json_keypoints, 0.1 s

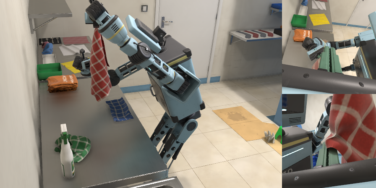R 460 1 1249, -59 78 21, 80 61 1, 2. L 493 64 1506, -15 -84 -52, -99 17 0, 2. Base. Camera 737 1601 1887, -28 -84 -46, -95 30 3
{"right": {"points": [531.2, -92.2, 1223.4, 451.3, -5.7, 1248.9, 468.8, 7.6, 1249.1]}, "left": {"points": [510.9, 164.3, 1569.1, 482.5, 65.6, 1506.2, 504.1, 61.8, 1506.1]}, "base": [0.0, 0.0, 0.000]}

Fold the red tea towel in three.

{"right": {"points": [531.3, -92.3, 1223.6, 442.2, -12.7, 1249.0, 478.0, 14.5, 1249.3]}, "left": {"points": [510.9, 164.8, 1568.9, 481.4, 66.2, 1506.0, 504.9, 62.1, 1506.0]}, "base": [-0.1, 0.1, 0.000]}
